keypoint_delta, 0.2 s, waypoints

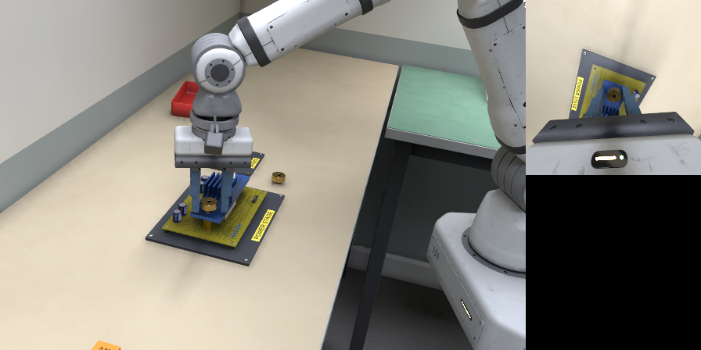R -37 476 770, 1 100 -1, -99 1 -15, 33. Base. Camera 540, 5 48 88, 100 -9 0

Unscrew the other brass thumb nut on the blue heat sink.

R500500500486500450513500551 B500500500
